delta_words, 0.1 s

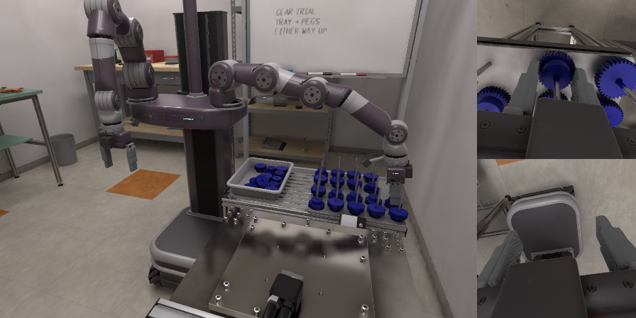R -415 393 898, 0 100 0, -94 0 33, 94. L 504 491 813, 14 99 -6, -42 0 -91, 42. Base. Camera 524, -1 39 92, 100 2 0

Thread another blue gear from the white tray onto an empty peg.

R right 0 L up 37 B500500500
